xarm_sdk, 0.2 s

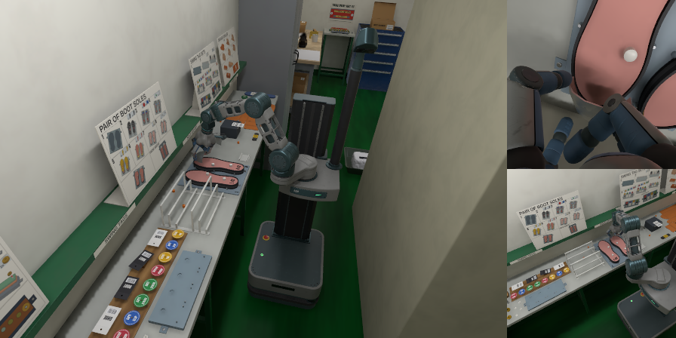R 47 -553 930, -11 -23 -97, 90 -44 0, 80, tips 0 -48 157, -24 0 98, 0 50 158, -54 0 158. Base. Camera 1446 -18 1855, -81 -14 -56, -21 98 5
arm.set_servo_cartesian([46.6, -553.1, 929.7, 179.9, 14.6, 64.1])
arm.set_gripper_position(421)
arm.move_thumb(0.0, -48.1, 157.5)
arm.move_index(-23.7, 0.0, 98.5)
arm.move_middle(0.0, 50.4, 158.4)
arm.move_ring(-53.6, 0.0, 157.7)
base.move(0.0, 0.0, 0.0)

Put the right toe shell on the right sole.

arm.set_servo_cartesian([45.9, -555.4, 924.6, 179.9, 14.6, 64.1])
arm.set_gripper_position(342)
arm.move_thumb(0.0, -38.0, 155.5)
arm.move_index(-23.8, 0.0, 98.2)
arm.move_middle(0.0, 31.8, 155.0)
arm.move_ring(-52.9, 0.0, 157.6)
base.move(-0.2, 0.0, 0.0)
